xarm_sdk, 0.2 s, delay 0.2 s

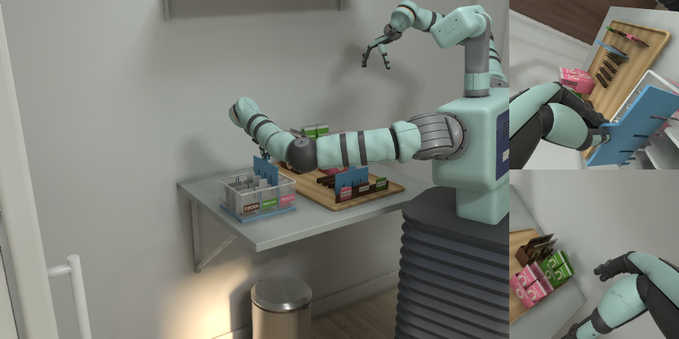R 479 -263 416, 0 0 -100, 100 -7 0, 81, tips 13 -10 103, 18 89 104, 3 90 105. L 598 214 180, 30 -14 -95, 27 96 -5, 0, tips 13 -31 105, 21 -43 106, 6 -44 106. Base. Camera -438 1459 701, 62 -71 -33, -76 -65 -2
right.set_servo_cartesian([478.8, -263.0, 416.2, -179.8, 0.2, 86.0])
right.set_gripper_position(850)
right.move_thumb(12.6, -10.3, 103.3)
right.move_index(17.8, 89.0, 104.3)
right.move_middle(3.4, 89.6, 105.3)
left.set_servo_cartesian([598.1, 213.7, 180.2, -176.7, 18.7, 165.5])
left.set_gripper_position(0)
left.move_thumb(12.9, -31.4, 105.1)
left.move_index(20.6, -42.8, 105.7)
left.move_middle(5.7, -44.2, 105.7)
base.move(0.0, 0.0, 0.0)

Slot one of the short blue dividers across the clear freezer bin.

right.set_servo_cartesian([479.5, -264.0, 415.6, -179.8, 0.1, 86.0])
left.set_servo_cartesian([598.6, 213.1, 170.1, -176.6, 18.7, 165.5])
left.move_thumb(15.1, -42.9, 101.3)
left.move_index(19.9, -40.8, 104.5)
left.move_middle(5.2, -39.9, 103.6)
